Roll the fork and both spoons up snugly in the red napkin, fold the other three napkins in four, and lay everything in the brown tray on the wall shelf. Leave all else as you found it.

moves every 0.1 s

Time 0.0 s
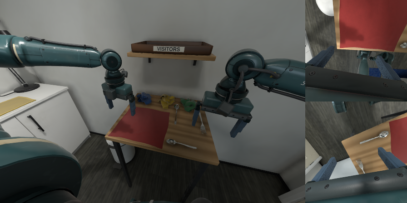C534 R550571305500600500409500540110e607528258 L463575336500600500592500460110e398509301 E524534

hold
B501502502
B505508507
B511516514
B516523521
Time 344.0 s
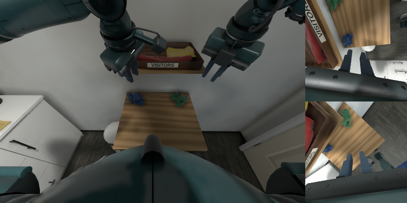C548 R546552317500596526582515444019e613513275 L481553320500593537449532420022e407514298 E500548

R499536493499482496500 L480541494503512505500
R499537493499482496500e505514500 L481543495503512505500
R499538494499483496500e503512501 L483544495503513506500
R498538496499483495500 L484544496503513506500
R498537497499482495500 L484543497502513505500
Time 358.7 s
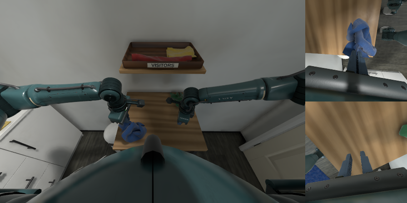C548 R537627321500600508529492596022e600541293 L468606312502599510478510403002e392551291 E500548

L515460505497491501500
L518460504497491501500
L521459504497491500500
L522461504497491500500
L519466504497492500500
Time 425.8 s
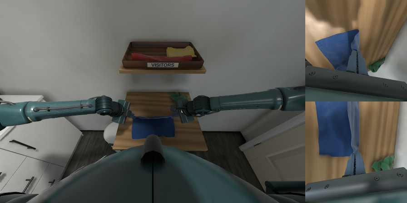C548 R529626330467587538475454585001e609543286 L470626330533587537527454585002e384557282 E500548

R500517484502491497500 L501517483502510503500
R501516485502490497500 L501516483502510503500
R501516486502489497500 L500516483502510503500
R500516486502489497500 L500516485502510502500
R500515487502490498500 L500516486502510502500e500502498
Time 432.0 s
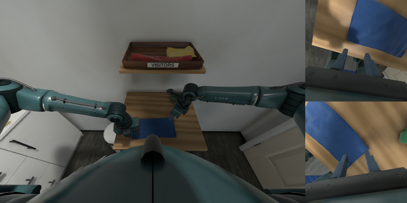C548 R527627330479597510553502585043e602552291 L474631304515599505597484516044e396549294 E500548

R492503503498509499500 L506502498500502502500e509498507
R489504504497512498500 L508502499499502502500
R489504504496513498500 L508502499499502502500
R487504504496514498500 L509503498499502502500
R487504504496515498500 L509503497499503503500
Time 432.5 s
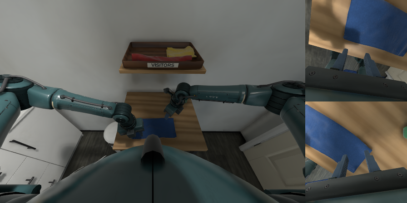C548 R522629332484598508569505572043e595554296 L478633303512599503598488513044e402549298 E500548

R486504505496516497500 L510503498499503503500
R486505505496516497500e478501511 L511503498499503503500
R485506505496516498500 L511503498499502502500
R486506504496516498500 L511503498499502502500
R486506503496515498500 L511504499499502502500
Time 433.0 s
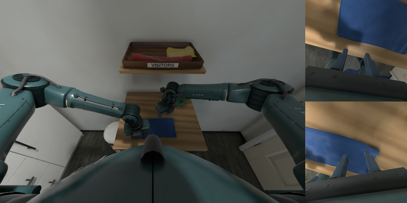C548 R514632335490599504587506548043e584556301 L484634302507600501599493508044e410551302 E500548

R486506502496514498500 L512504499499503503500
R485508501496514497500 L514505500499502503500
R484509501497515497500 L516505501498502502500
R484511501498515497500 L517506501498501502500
R483512501498515497500 L518506501498501502500e523503506
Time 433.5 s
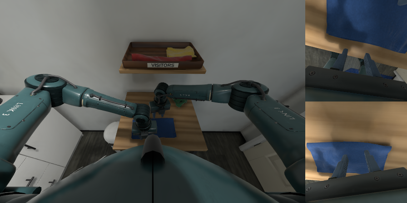C548 R506636336496600500597504523043e572559303 L491637302502600498600498505044e420553305 E500548

R484513500497514497500 L519506501498502502500
R485513500498512497500 L517506502498502501500
R489512501499509498500 L513506502498501501500
R493512500499506499500 L509506501
R497512500 L505505502
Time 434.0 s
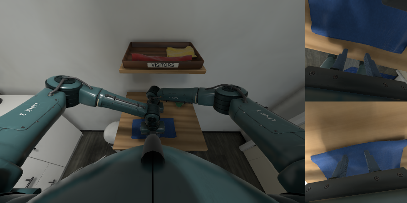C548 R500642336500600496600500503043e562564304 L499640303500600494600500502044e429556307 E500548

R498511500500501500500 L502505502
R500509500 L500505502
R500507500 L500504501
R500504500
hold
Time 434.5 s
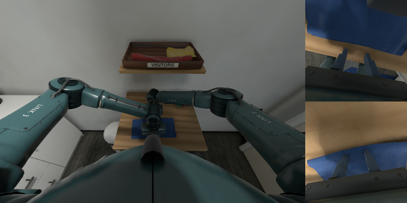C548 R499647336500600496600500502043e560566303 L499642303500600494600500503044e430557306 E500548

hold
R500502500
R500504500
R500505500 L500500500
R500504500
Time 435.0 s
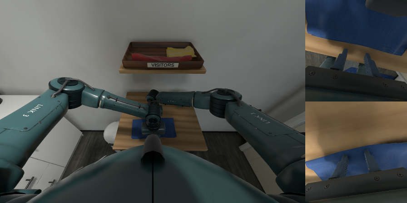C548 R499648336500600496600500502043e560567303 L500642303500600495600500503044e430557306 E500548

hold
R500502500500500500497
hold
hold
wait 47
R501502500500500500495
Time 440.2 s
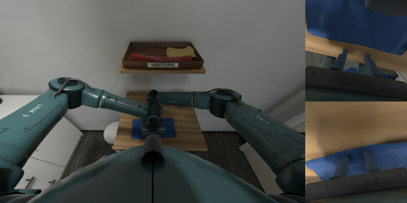C548 R499648336500600496600500502040e559567303 L500642303500600495600500503044e430557306 E500548

hold
hold
hold
R500502499500500500496
hold
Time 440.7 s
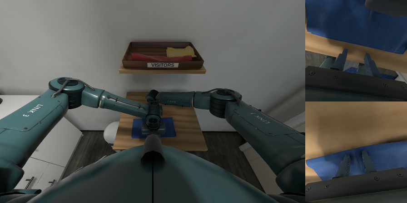C548 R499648336500600497600500503031e560567303 L500642303500600495600500503044e430557306 E500548

hold
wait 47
R501502500499500500495
hold
R500502499
R500502499
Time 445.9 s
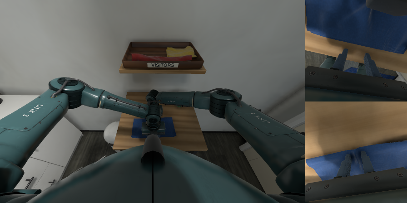C548 R499648336500600496600500502026e560567303 L500642303500600495600500503044e430557306 E500548

R500502499500500500496
hold
R500502499500500500497
hold
hold
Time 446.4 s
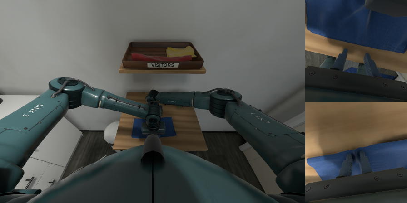C548 R499648336500600497600500502020e560567303 L500642303500600495600500503044e430557306 E500548

R501502500499500500497
hold
R500502499
hold
R500502499500500500496
hold
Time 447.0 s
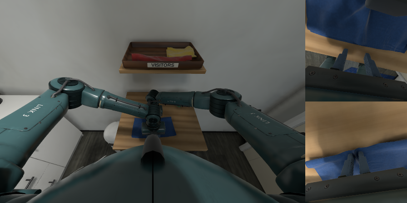C548 R499648336500600496600500502014e560567303 L500642303500600495600500503044e430557306 E500548

hold
hold
R500502500500500500495
hold
R500502499499500500497
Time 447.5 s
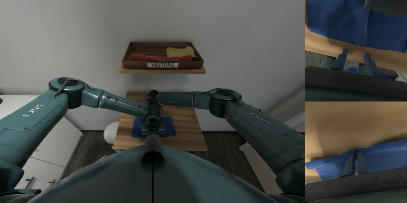C548 R499648336500600497600500502004e560567303 L500642303500600495600500503044e430557306 E500548

hold
R501502500500500500497
hold
hold
R501502499499500500504
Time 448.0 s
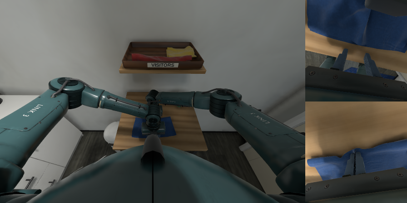C548 R499648336500600497600500502001e560567303 L500642303500600495600500503044e430557306 E500548

hold
hold
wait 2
L501503502500501500500
L501505503500502500497
L501507504
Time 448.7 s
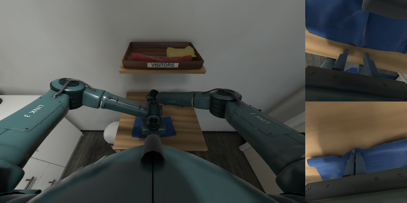C548 R499648336500600496600500502002e560567303 L500643304500600494600500501041e431558306 E500548

L501507505500502500500
L500508505
L500508503500501500500
L500508501
L500507500
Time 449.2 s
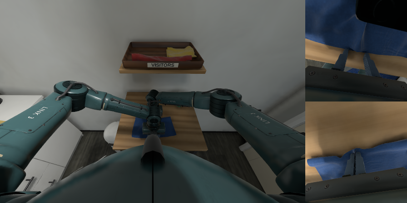C548 R499648336500600496600500502002e560567303 L500647306500600494600500499041e432560306 E500548

L500506500
L500505500
hold
hold
L500501500500500500497
L500501500500500500496
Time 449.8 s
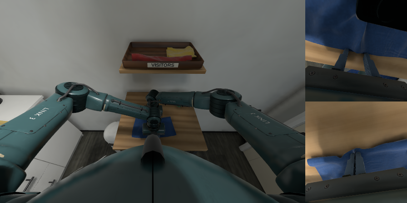C548 R499648336500600496600500502002e560567303 L500649306499600495600500499038e432561306 E500548

hold
L500501500500500500497
hold
L500501500500500500497
hold
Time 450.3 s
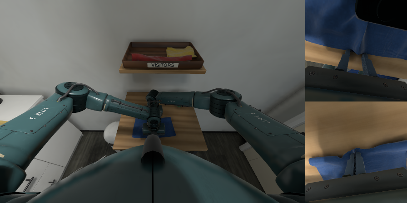C548 R499648336500600496600500502002e560567303 L500649306499600495600501499031e432561306 E500548

L500501500500500500497
hold
L500501500500500500497
hold
L500501501499500500497
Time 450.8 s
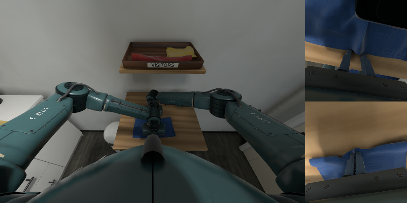C548 R499648336500600496600500502002e560567303 L500649306499600495600501499025e432561306 E500548

hold
hold
hold
L500502500500500500497
L500502500500500500508
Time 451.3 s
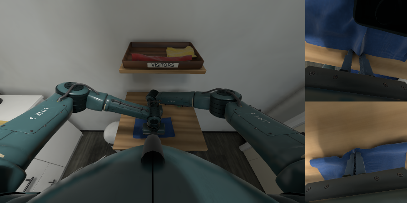C548 R499648336500600496600500502002e560567303 L500649306499600494600501499019e432561306 E500548

hold
hold
L500502500500500500497
hold
hold
hold
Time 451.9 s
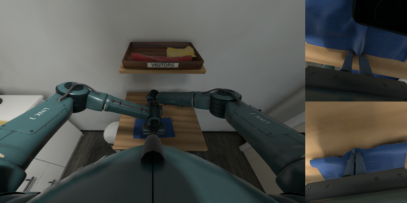C548 R499648336500600496600500502002e560567303 L500649306499600495600501499017e432561306 E500548

L500502499500500500497
hold
hold
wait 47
L499502500499500500495
hold
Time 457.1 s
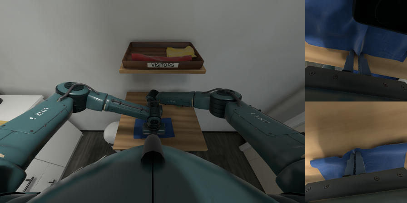C548 R499648336500600496600500502002e560567303 L500649306499600495600501499009e432561306 E500548

L500502500500500500496
L500502499500500500497
hold
L499502500499500500497
hold
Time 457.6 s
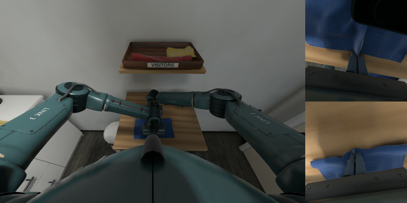C548 R499648336500600496600500502002e560567303 L500649306500600495600500499002e432561306 E500548

hold
L499502500500500500504
hold
hold
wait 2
R501498500501500500500 L499498499502499500500
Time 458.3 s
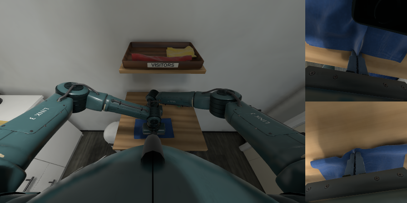C548 R499648336500600496600500502002e560567303 L500649306500600495600500499002e432561306 E500548

R501494500 L499493499503498500500
R500490500502500500500 L500489500505498500500e499489503
R500488500502500500500 L500487500505498500500
R500487499502500500500 L501486499505499500500
R500486499502500500500 L500485498505499500500
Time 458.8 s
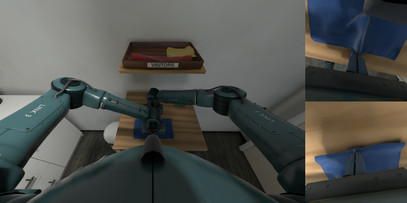C548 R499643336500600499600500502002e562564303 L500643306500600503600500502002e431557307 E500548

R500485499502500500500 L500485498506499501500
R500485498502500500500 L500485497505500501500
R500484497503501500500 L500484496505501500500
R500483496503501500500 L500483495505501500500
R500482495503500500500 L500482495505500500500
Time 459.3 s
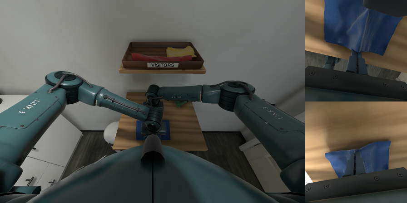C548 R499635334500600504600500502002e566559305 L500635304500599513600500502002e431552308 E500548

R501482495503500500500 L500482495504500500500
R501482495504501500500 L500483494504501500500e502487502
R500483495504501500500 L500483494505501501500
R502482495503503500500 L499482494505503501500
R504481494501506501500 L498481494503506501500
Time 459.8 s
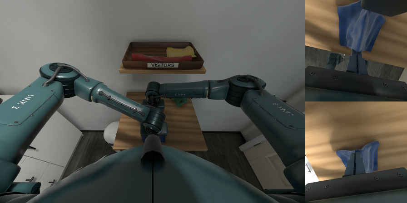C548 R500626331500599511600500499002e570554305 L500626301500598521600500499002e432546309 E500548

R504480494501507501500 L497480494502508501500
R505480494501508501500e510487500 L498479494503508502500
R506481494501508502500 L498481494503508502500
R506483495502508502500 L497483495502507501500
R505488496501506501500 L497487496502506501500
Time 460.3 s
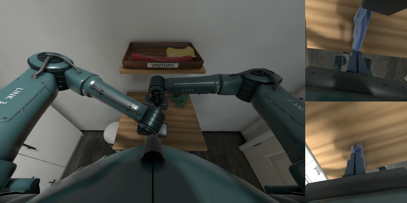C548 R503616328499599513599503485002e575549305 L498616298501597526599503486002e430539309 E500548

R503491498501504500500 L498491497
R502496499 L500496499501502501500
L500499500500501500500
hold
R500500500
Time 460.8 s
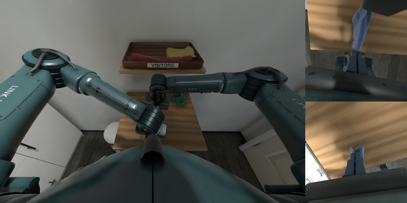C548 R504613327499599514598504482002e577548305 L498613298501596527598504482002e430537309 E500548

R500500500
hold
hold
hold
hold
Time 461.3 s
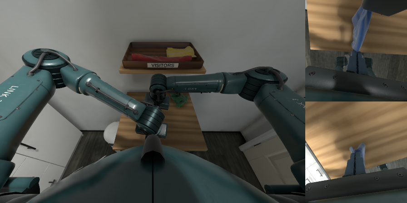C548 R504613327499599514598504482002e577548305 L498613297501596527598504482002e430537309 E500548

hold
hold
hold
hold
hold
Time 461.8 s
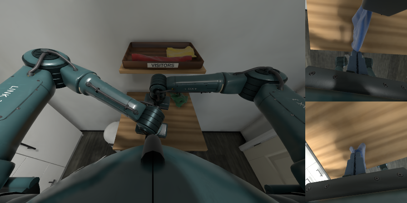C548 R504613327499599514598504482002e577548305 L498613297501596527598504482002e430537309 E500548

hold
hold
hold
hold
hold
R502496498500504501500 L498496499501504501500
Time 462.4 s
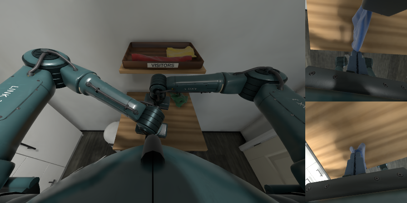C548 R504613327499599514598504482002e577548305 L498613297501596527598504482002e430537309 E500548

R505492496501509502500 L496492498502509502500
R507489495501512503500 L495489498502512502500e495484499
R508488494501513504500 L494487499502513503500e496482498
R508487493501514504500 L493486499502514503500
R508486493501514503500 L494486498502514503500
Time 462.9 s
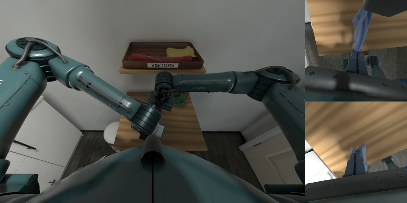C548 R507608324496599516592509463002e582547303 L495607297503595530592509462002e428530308 E500548

R508484494501515503500 L494484499503515503500
R508484494501515504500 L494484500503515503500
R507482493502515504500 L494483500502515504500
R507481493502515504500 L494481502502514504500
R508479493501515504500 L494478504502515504500
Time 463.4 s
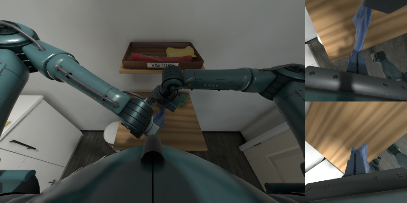C548 R511599320495598520578517440002e588544301 L492598297505594533578517440002e423522306 E500548

R507477493501515504500 L494477505501515504500
R506475495501514504500e507486497 L494475506501514504500
R504473497502513504500 L494473506502513504500
R501469499503512504500 L494469507503512504500e487477487
R500465499504510503500 L494465507504510504500
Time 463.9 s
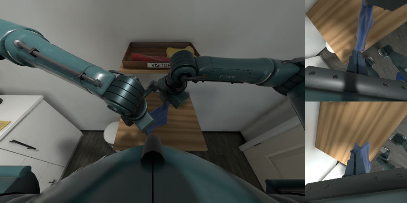C548 R513585318493596525559525423002e592537299 L489585300507594535559524423002e415512300 E500548

R499460500504509503500 L495460507505509503500
R499458500504508503500 L494458507505508503500
R498456501504508503500 L494456508504508503500
R498455501504507502500 L494455509504507503500
R498457501503507502500 L494457509504507502500
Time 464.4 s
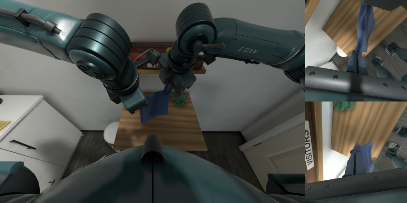C548 R513562318492594534546533418002e590526299 L486562304507591541546533418002e407502292 E500548

R497459501504507503500 L494459509504507502500e488486484
R497461501505506503500 L494462510505505503500e491486485
R497463502506504502500e496476495 L495464510507504503500e494488487
R497464504507503502500e497469491 L495464510507503502500e495490488
R497464506507503502500e497470490 L495463510507503502500
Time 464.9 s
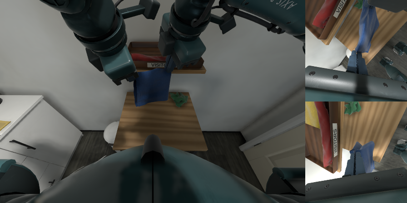C548 R511542319492590543536543417002e588513296 L483542309508587549536543417002e403495284 E500548

R496465508506503502500e495476492 L495465511507503502500
R496467510506503502500 L495467512507503502500
R495469512507503502500 L495469514506503502500
R495471512507503502500 L495471515507503502500
R496475512507504502500 L495476516507504502500
